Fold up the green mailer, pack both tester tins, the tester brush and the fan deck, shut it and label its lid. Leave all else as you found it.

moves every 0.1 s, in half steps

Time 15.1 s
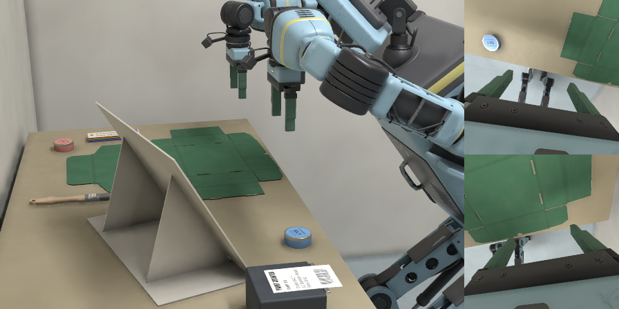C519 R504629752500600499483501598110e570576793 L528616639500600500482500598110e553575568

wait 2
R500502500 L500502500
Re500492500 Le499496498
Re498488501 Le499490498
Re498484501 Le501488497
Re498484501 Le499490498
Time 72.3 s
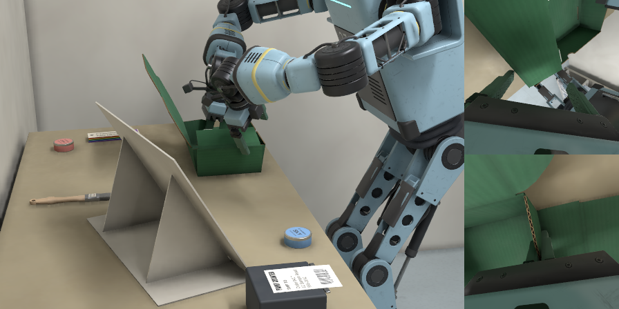C519 R481665750474596495484501599003e503583824 L515642697530584546547445569106e554581621

L515526499455530532500
L508532500449514539500
L500532500451504541496
L491524494465502534500
L486514489480500520476e485486513
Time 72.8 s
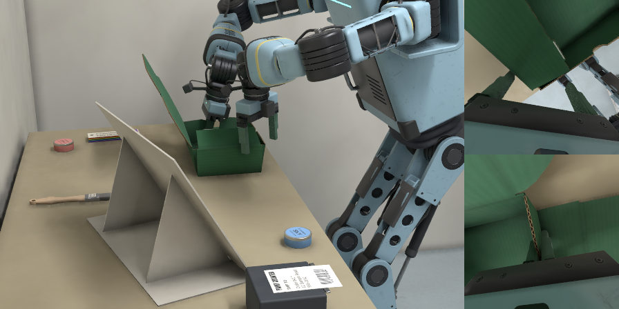C519 R481665750474596495484501599003e503583823 L517649697504600504567494574102e547576627

R502520500 L481506484490500508500
R502520500502500500500 L481502484497500504469
R500520500500500510500 L488502489500500500500
R500520500498502522500
R500520500496502532500
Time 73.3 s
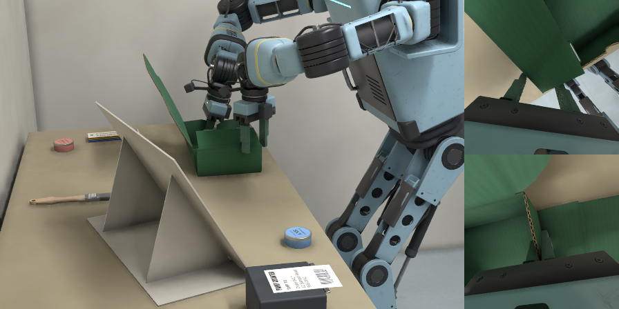C519 R481665750469595494484501599003e504583824 L514649694500600500567500575058e546574627

R500520500498504530500 L500500500
R500520500498502520500 L505496507505500497500
R500522500500502510500 L510488512512500490522
L510482512525498477500
L504478509540496465533
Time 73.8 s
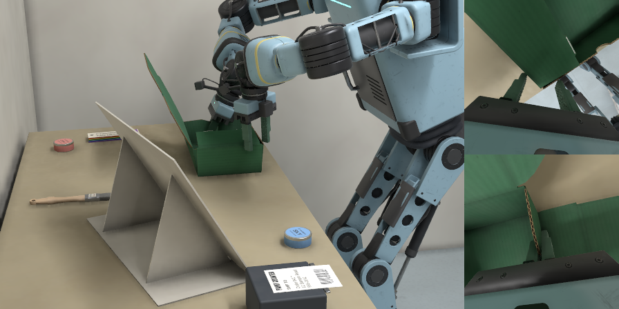C519 R481665750455589493485500599003e504586825 L516647695508599509566488574058e548575626

L497478505549492461500
L489480504551486461500
L483484505545468470500
L478492506533450480510
R500522502 L476498505521440488500e539510471
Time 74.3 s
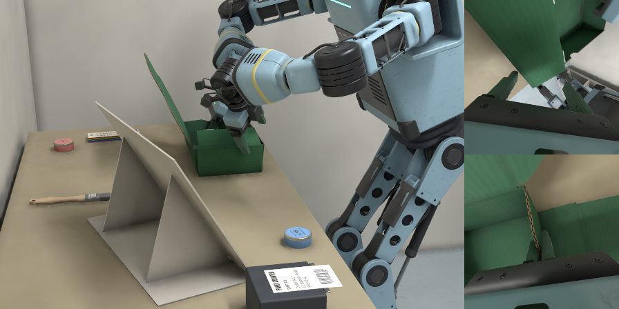C519 R481665749455589493485500599003e504586825 L513642697527581552538442572089e556583620

L476504505509434496490
L477508503498434500500
L479512502490438500478
L484512499488452500500
L490508500490468500500
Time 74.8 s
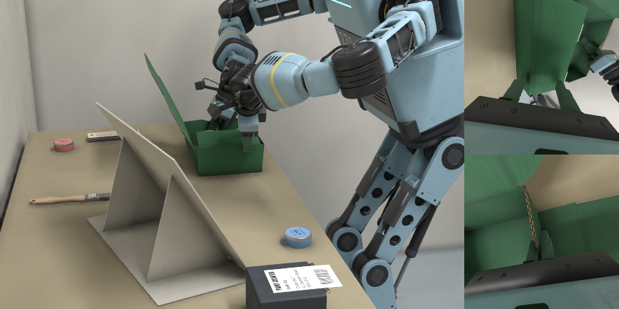C519 R481665749455589493485500599003e504586825 L508644697496582557494443582058e563581614

L494504499494484501500
hold
L498502500
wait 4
L500504502
hold
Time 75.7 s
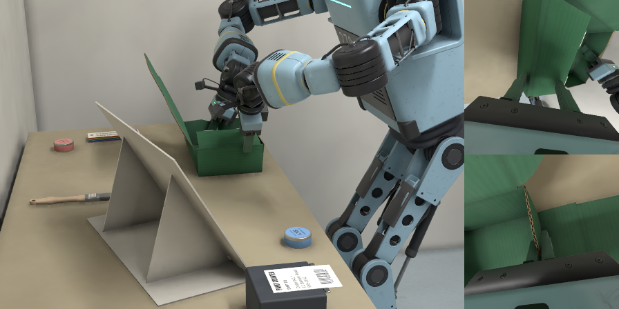C519 R481665749455589493485500599003e504586825 L508644697492584554488445583058e564580614

hold
hold
R500522502500502500490 L500506502487500493500e475486513
L499512504472500488500
L499518506460502486500
